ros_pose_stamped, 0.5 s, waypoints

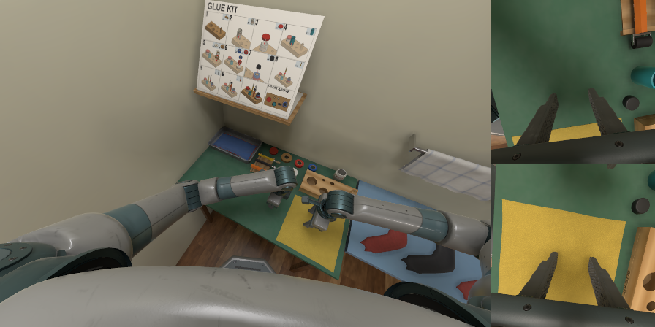R 387 -250 56, 14 4 -99, 91 -39 11, 55. L 456 -94 56, 12 1 -99, 92 -39 11, 55. Base. Head 6 54. Camera 127 4 799, 58 6 -81, 10 -100 0
right_pose: {position: {x: 0.3870, y: -0.2502, z: 0.0560}, orientation: {x: 0.831, y: 0.552, z: 0.069, w: 0.022}}
right_gripper: {position: 0.0552}
left_pose: {position: {x: 0.4560, y: -0.0942, z: 0.0559}, orientation: {x: 0.831, y: 0.552, z: 0.055, w: 0.029}}
left_gripper: {position: 0.0551}
base: {forward: 0.0000, left: 0.0000, turn_left: 0.000}
head: {pan: 0.099, tilt: 0.947}

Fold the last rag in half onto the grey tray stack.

right_pose: {position: {x: 0.3288, y: -0.3490, z: 0.0355}, orientation: {x: 0.833, y: 0.552, z: 0.044, w: -0.016}}
left_pose: {position: {x: 0.3983, y: -0.1931, z: 0.0354}, orientation: {x: 0.833, y: 0.553, z: 0.031, w: -0.007}}
base: {forward: 0.0000, left: 0.0001, turn_left: 0.000}
